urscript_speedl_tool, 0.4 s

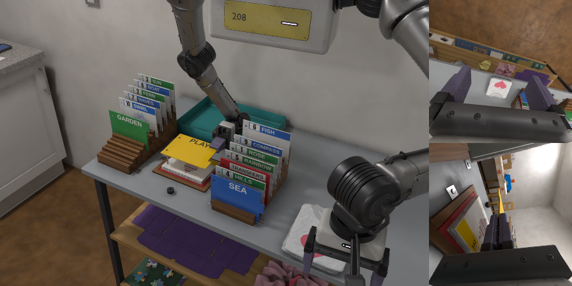R 3 854 1192, -50 7 -86, -4 -100 -6, 2. L 206 556 434, 0 100 0, -92 0 40, 94. Base. Camera 943, 0 57 82, 100 0 0

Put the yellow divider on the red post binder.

speedl(in_tool([-0.005, -0.005, 0.009, 0.03, -0.01, 0.45]), a=5) # right
rq_move(255) # right
speedl(in_tool([0.000, 0.000, 0.000, 0.00, 0.00, 0.00]), a=5) # left
rq_move(0) # left
set_base([0.000, 0.000, 0.000])
